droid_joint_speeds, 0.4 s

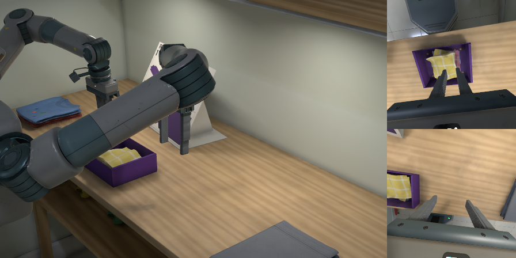R joints 125 32 -114 107 -60 80 65, 544 -155 977, -5 0 -100, 0 -100 0, 90. L joints 116 40 -104 121 -74 81 -101, 504 161 936, 4 -3 -100, -1 100 -3, 28. Torso joints 568. Base. Camera -372 -1507 1754, 54 74 -41, 80 -60 -3

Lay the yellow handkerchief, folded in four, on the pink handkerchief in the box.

[0.00, 0.00, -0.01, 0.00, 0.00, 0.00, -0.01, 0.30, -0.02, -0.08, 0.00, -0.14, 0.08, 0.06, -0.08, 0.78, 0.000, 0.000, 0.000, 0.000]
